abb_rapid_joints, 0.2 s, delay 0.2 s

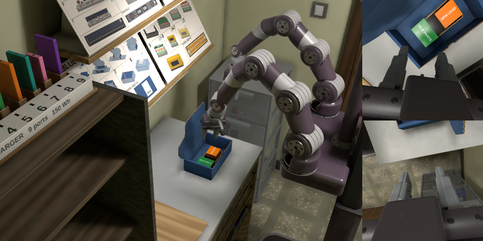R joints 8 31 12 96 18 44 -110, 480 -201 253, 1 21 -98, 100 -2 0, 40. L joints -14 25 26 101 20 14 -55, 473 64 204, 23 -14 -96, -76 -64 -9, 45. Torso joints 803. Base. Camera -89 1360 1347, 38 -70 -60, -88 -47 -1
T_ROB_R: MoveAbsJ [8.0,31.3,11.8,95.9,17.7,43.7,-109.8], vmax, fine, tool0;
T_ROB_R: g_MoveTo 40.3;
T_ROB_L: MoveAbsJ [-14.4,25.0,26.1,100.9,20.1,13.7,-55.4], vmax, fine, tool0;
T_ROB_L: g_MoveTo 45.0;
Set_torso [803.0];
Set_base [0.0,0.0,0.0];

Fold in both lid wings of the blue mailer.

T_ROB_R: MoveAbsJ [5.1,35.5,11.3,90.9,18.5,41.6,-108.3], vmax, fine, tool0;
T_ROB_R: g_MoveTo 45.3;
T_ROB_L: MoveAbsJ [0.5,23.5,30.9,89.4,24.8,29.7,-108.4], vmax, fine, tool0;
